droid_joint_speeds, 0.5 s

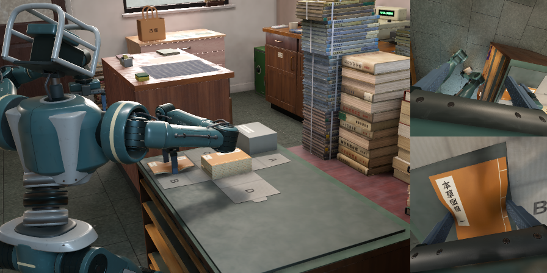R joints 69 42 -75 112 -104 96 115, 412 -153 22, 0 0 -100, -74 -67 0, 103. L joints 108 44 -82 115 111 -102 -63, 370 154 225, 0 0 -100, 67 -74 0, 110. Torso joints 250. Base. Camera -1055 -912 726, 87 36 -34, 37 -93 -5

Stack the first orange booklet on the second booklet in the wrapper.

[0.11, 0.04, 0.09, 0.03, 0.15, 0.12, 0.00, 0.07, 0.00, 0.00, 0.00, 0.00, 0.00, 0.00, 0.00, 0.00, 0.000, 0.000, 0.000, 0.000]
